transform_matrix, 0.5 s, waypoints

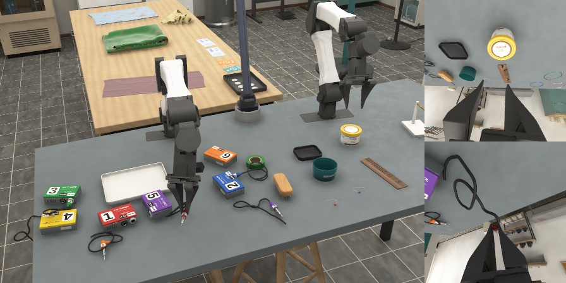R 616 -311 86, 56 -18 -81, 29 96 -2, 11. L 273 297 147, 52 -12 -84, 22 97 0, 45. Camera 1529 -363 831, -85 12 -51, 17 99 -4
right matrix: -0.775 0.286 0.563 0.616 0.222 0.958 -0.181 -0.311 -0.592 -0.015 -0.806 0.086; gripper: 0.011
left matrix: -0.822 0.224 0.523 0.273 0.189 0.975 -0.121 0.297 -0.537 -0.001 -0.843 0.147; gripper: 0.045

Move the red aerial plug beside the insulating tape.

right matrix: -0.743 0.290 0.603 0.549 0.203 0.957 -0.209 -0.275 -0.637 -0.033 -0.770 0.142; gripper: 0.001
left matrix: -0.822 0.223 0.524 0.273 0.188 0.975 -0.119 0.297 -0.537 0.000 -0.843 0.147
